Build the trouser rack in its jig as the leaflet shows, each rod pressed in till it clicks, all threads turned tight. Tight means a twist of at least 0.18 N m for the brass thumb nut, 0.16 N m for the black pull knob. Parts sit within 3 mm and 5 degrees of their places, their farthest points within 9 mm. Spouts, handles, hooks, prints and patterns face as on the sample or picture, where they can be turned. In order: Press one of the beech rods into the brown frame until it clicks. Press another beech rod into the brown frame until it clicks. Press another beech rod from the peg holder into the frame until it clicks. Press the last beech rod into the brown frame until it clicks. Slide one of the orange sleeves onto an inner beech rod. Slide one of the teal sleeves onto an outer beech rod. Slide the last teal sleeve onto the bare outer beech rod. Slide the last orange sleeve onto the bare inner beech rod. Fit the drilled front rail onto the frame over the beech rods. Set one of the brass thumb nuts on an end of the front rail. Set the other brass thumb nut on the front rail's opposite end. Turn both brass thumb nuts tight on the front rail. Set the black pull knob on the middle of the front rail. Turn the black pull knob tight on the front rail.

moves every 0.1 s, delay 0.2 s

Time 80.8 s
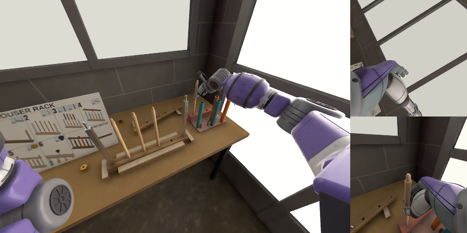C540 R529587404454586520540500592008t515533625i524555626m506556625r490542557e586551310 L410493318524491597597500476096t515512623i521394624m504394625r487393622e430573264 E473540

R475461483500502499500
R462468474499502499500
R457476469499503499500
R456483466499503499500e484497510
R456486464500503499500
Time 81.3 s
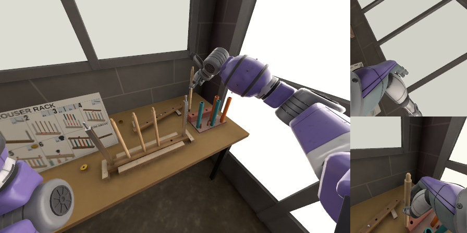C540 R516569394456587521543500590008t515533625i524555626m506556625r490542557e582547313 L410493318524491597597500476096t515512623i521394624m504394625r487393622e430573264 E473540

R457490463500503499500
R456493461499503499500
R458496460499503499500e471502511
R462501458499503499500e470502510
R471511455499504498500e476507506
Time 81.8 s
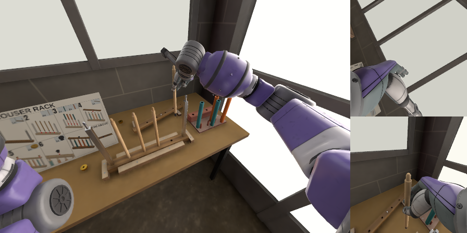C540 R496564377458588523548499588008t515533625i524555626m506556625r490542557e572547318 L410492318524491597597500476096t515512623i521394624m504394625r487393622e430573264 E473540

R484521455499504498500
R503529465499504499500
R518534476499503499500t500509498m500497499
R520532488499502499500
R513527494
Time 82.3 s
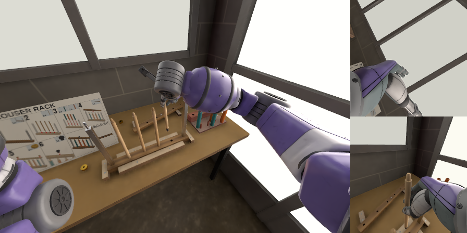C540 R490575355462589526554499584008t515533625i524555626m506557625r490542557e566554318 L410493318524491597597500476096t515512623i521394624m504394625r487393622e430573264 E473540

R506523497
R502518499e505504497
R501511500
hold
hold
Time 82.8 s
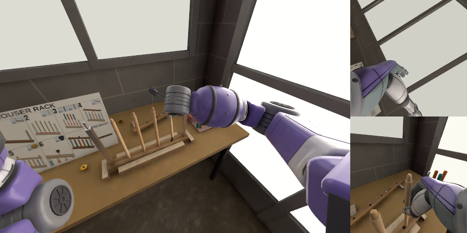C540 R493585353463589525555499584008t515534625i524555626m506557626r490542557e571558316 L410493318524491597597500476096t515512623i521394624m504394625r487393622e430573264 E473540

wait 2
R498502501
R496503501
R496504501
R497504500
R498504500
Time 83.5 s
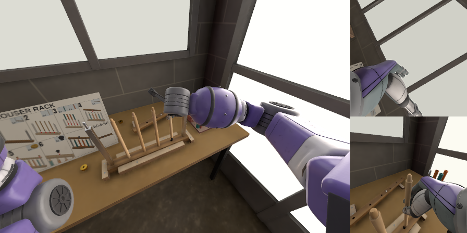C540 R492586354463589525555499584008t515534625i524555626m506557626r490542557e570558316 L410492318524491597597500476096t515512623i521394624m504394625r487393622e430573264 E473540

R499504500
R500504500
R500504500
hold
R500501500
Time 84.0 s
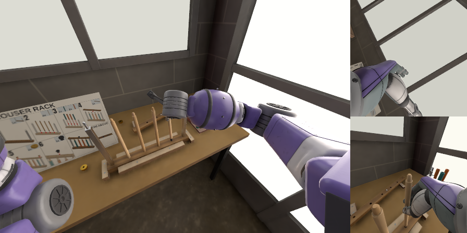C540 R492589354463589525555499584008t515534625i524555626m506557626r490542557e569559315 L410492318524491597597500476096t515512623i521394624m504394625r487393622e430573264 E473540

hold
hold
R501502500t502516495i498492497m500492497r500500501
R502504500t503526489i497487494m499488493
R502505500t504531486i496484493m499485492r500501500
R502504499t504531486r500501499
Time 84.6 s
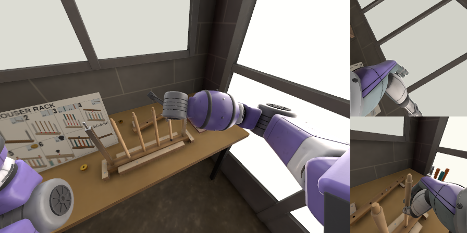C540 R492590354463589525555499584007t515534625i524555626m506556626r490542558e570560315 L410492318524491597597500476096t515512623i521394624m504394625r487393622e430573264 E473540

R502504499t503524490i498487495m500487494r500501498
R502503500t503522491i499487495m499488494
R502503500
R501503500i497488495
R501503500
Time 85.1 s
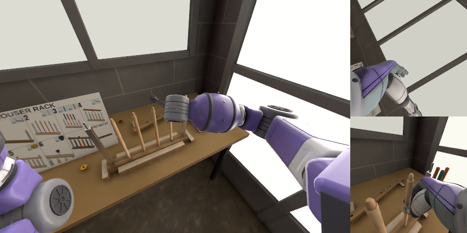C540 R493592353463589525555499584006t515535624i524555626m507557626r490543556e571560315 L410492318524491597597500476096t515512623i521394624m504394625r487393622e430573264 E473540

R501503500
R501505500
R501508500
R500509500
R500511499t503525490i497487495m500487494
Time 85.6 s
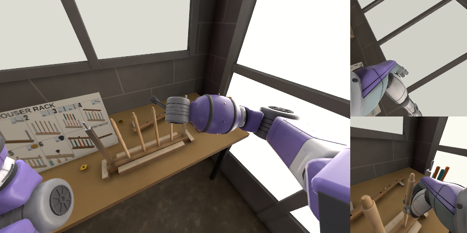C540 R493593354463589525555499584005t515535624i524554625m506557626r490543556e571561314 L410492318524491597597500476096t515512623i521394624m504394625r487393622e430573264 E473540

R500511499t503528488i496486494m500485493
R500512500t503531486i496485493m499484492
R499512500
R499511500
R500506500
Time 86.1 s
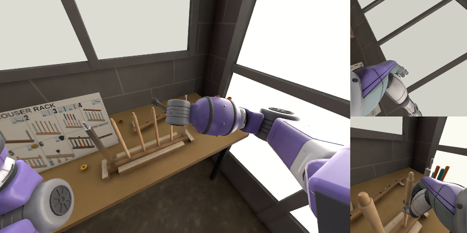C540 R493594354462589527555498584004t517536624i525553625m505556625r490543556e572562314 L410493318524491597597500476096t515512623i521394624m504394625r487393622e430573264 E473540

R500501500
R500500500e499496502
hold
hold
hold
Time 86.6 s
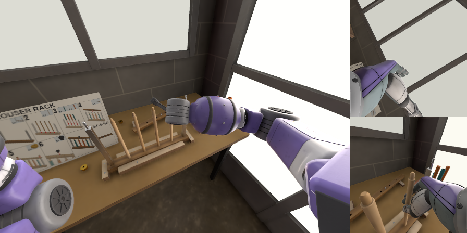C540 R493594353463589525554499584003t517537624i526552625m503557626r490543556e572561314 L410492318524491597597500476096t515512623i521394624m504394625r487393622e430573264 E473540

Rt502522491i495490496m502486493 L493500497e488500494
Rt500508498i498497499m501496498 L485500493e475501486
Rt500499500i501500500m500501500 L476500488e464501478
R501500500t500499500i501500499m500501500 L472500486e461500473
R505497498t500498500i500501499m499502500 L475501487e466500474
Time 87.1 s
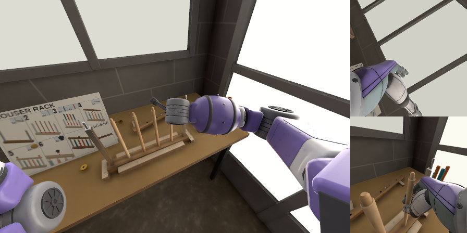C540 R493594353463589525554499584004t517536624i526554625m503557626r490543556e571561314 L407492316524491597597500476096t515512623i521394624m504394625r487393622e425573261 E473540

R510492494t500498500i500502500m499503500 L482500491e479500482
R515483491t500496500i500506500m500506500r500499501 L492500495
R517474490t499498500i498505500m501503500r500498504 L498499498
R513464491t499493500i497510499m502507500r500498506
R508456494t499489500i498513500m503511500r500498506
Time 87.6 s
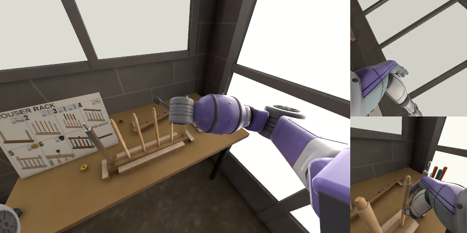C540 R498589351463589525555499584015t517531624i527559625m502562626r490543557e577558313 L396493311524491597597500476096t515512623i521394624m504394625r487393622e411573251 E473540

R504453497t499490500i499512500m503511499r500499505
R501453499i499507500r500500504e494474510
R500459500i499502500e496468509
R500464501e498467507
R500475500e499476504
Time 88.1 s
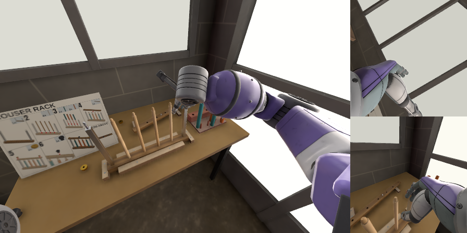C540 R501567348463589525555499584039t515520624i524574625m506574625r490540565e576546317 L396493311524491597597500476096t515512623i521394624m504394625r487393622e411573251 E473540

R500483500e499484502
hold
R500497500
hold
hold
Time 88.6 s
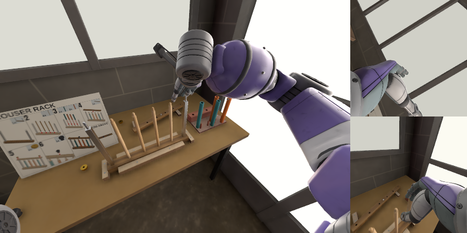C540 R501557349463589525555499584040t515520624i524574625m506575625r490541566e576539318 L396493311524491597597500476096t515512623i521394624m504394625r487393622e411573251 E473540

B499500500
B490499500
B475497500
B460496499
B451495499
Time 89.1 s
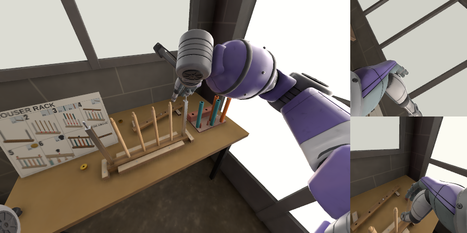C540 R501557348463590525555499584040t515520624i524574625m506575625r490541566e577539316 L396493311524491597597500476096t515512623i521394624m504394625r487393622e413573250 E473540

B451495499
B461496499
B477497499
hold
hold
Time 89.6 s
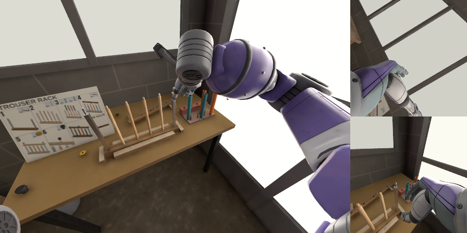C540 R501557349463589526555499584040t515520624i524574625m506575625r490541566e575539319 L396492311524491597597500476096t515512623i521394624m504394625r487393622e411573252 E473540

hold
hold
hold
hold
hold
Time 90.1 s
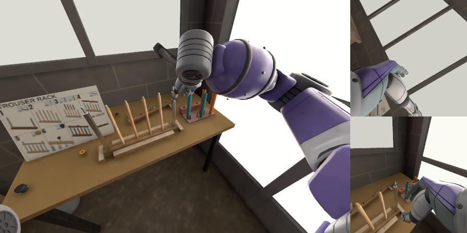C540 R501557349463589525555499584040t515520624i524574625m506575625r490541566e576539318 L396493311524491597597500476096t515512623i521394624m504394625r487393622e411573252 E473540

hold
R500500500
hold
R500501501
R502504508
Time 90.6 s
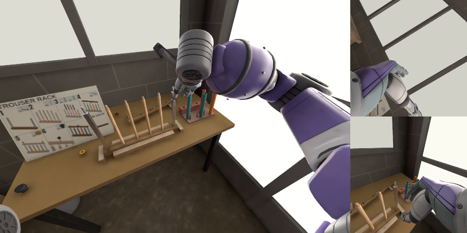C540 R501557349463589525555499584040t515520624i524574625m506575625r490541566e576539318 L396493311524491597597500476096t515512623i521394624m504394625r487393622e411573251 E473540

R504508516500499500500
R509513526
R513517534500499500500
R519519542500498500500
R524518546500498501500
